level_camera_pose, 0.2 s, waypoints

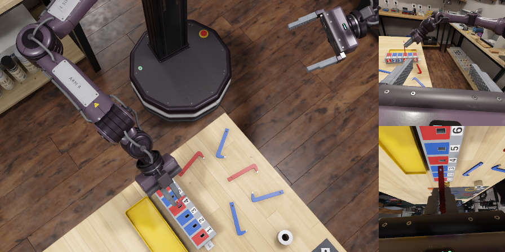R -40 1115 151, 44 69 -57, 76 5 65, 11. L 281 913 504, -93 20 -31, -34 -9 94, 110. Camera 2108, 0 95 31, 100 0 0
R490779288544569443576505565011 L570728376407520469466491594110

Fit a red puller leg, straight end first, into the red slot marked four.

R490779288545569443578501563000
